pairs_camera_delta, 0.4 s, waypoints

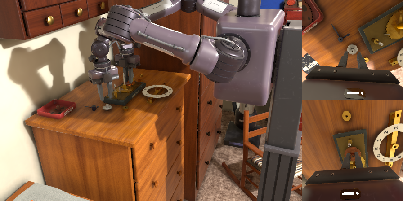R -106 -100 1408, 4 90 43, 88 17 -44, 13. L -187 -18 1228, 4 90 43, 85 -26 46, 28. Base. Camera 574, -4 -90 -43

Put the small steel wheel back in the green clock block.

R: position x=+0 y=+3 z=+2 rotation rx=+0.0 ry=+0.0 rz=+0.1 grip=+23 | L: position x=+0 y=+0 z=+0 | base forward=+0 left=+0 turn_left=+0.0
